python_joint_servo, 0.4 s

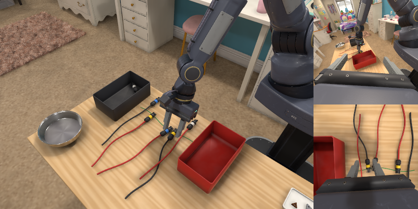R joints 4 35 -27 109 21 15 131, 476 -358 59, 31 2 -95, 7 -100 1, 41. L joints 4 39 4 90 49 78 41, 467 25 280, -23 -92 -31, -91 31 -26, 110. Torso joints 515. Camera 843 -87 657, -51 -47 -72, -67 74 -1
right.servo_j([0.065, 0.617, -0.465, 1.894, 0.369, 0.270, 2.279])
right.gripper.move(0.041)
left.servo_j([0.065, 0.677, 0.075, 1.565, 0.847, 1.358, 0.714])
left.gripper.move(0.110)
torso.move(0.515)

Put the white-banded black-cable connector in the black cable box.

right.servo_j([-0.161, 0.355, -0.682, 1.987, 0.187, 0.413, 2.448])
right.gripper.move(0.070)
left.servo_j([0.065, 0.676, 0.075, 1.565, 0.847, 1.358, 0.715])
